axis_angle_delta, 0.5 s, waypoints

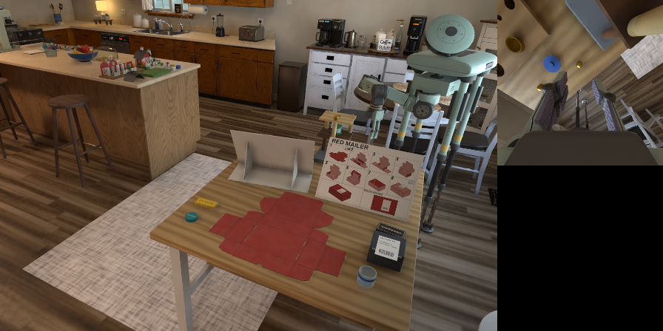R 631 -99 184, 0 -1 -100, -39 -92 1, 44. Base. Camera 2332 757 927, -59 -65 -48, -75 67 2

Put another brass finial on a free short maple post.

position: -0.4 0.3 -16.0; rotation: 0.93 0.35 0.09 0.3
base: 0.0 0.0 0.0
